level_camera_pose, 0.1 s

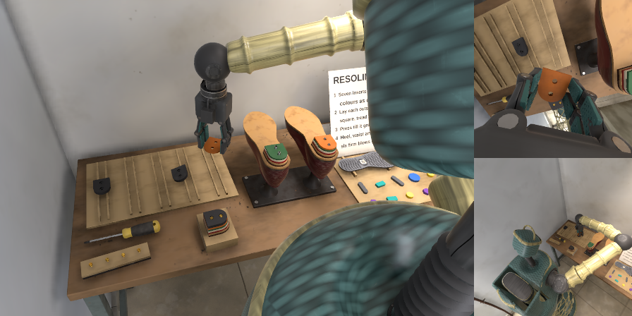R -41 600 724, 0 100 1, 95 0 -32, 50. Base. Camera 822, 2 67 74, 100 -3 0
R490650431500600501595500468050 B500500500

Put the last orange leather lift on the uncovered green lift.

R502647428501600500599499483045
